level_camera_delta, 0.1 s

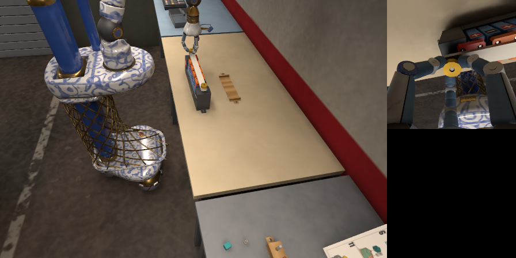R 11 615 1109, 0 100 -1, -54 -1 -84, 23, tips 0 -19 146, 17 10 146, -19 9 147. Base. Camera 1607, 2 75 66, 100 -3 0

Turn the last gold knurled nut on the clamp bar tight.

R500500498500540499501t500498500i501500500m500500500 B500500500
